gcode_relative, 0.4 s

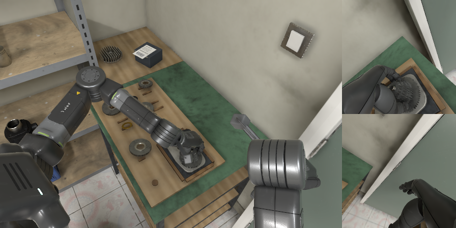R 580 -110 346, 0 0 -100, 100 0 0, 96, tips 15 -12 123, 21 106 124, 4 106 125, -13 107 122, -28 104 102. L 550 175 62, 0 -1 -100, -99 -10 0, 46, tips 14 -16 124, 24 -77 126, 6 -76 125, -10 -43 56, -22 -42 51. Base. Camera 259 -204 842, 30 58 -76, 89 -45 2

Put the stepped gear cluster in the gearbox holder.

T1 G91 G1 X-0.2 Y-0.3 Z0.1
T2 G91 G1 X0.3 Y-0.3 Z-1.7 A0.0 B0.0 C0.0 S53.2
T2 M100 (thumb) -3.3 37.1 10.0
T2 M100 (index) 1.8 -21.7 4.1
T2 M100 (middle) 0.0 -19.8 5.5
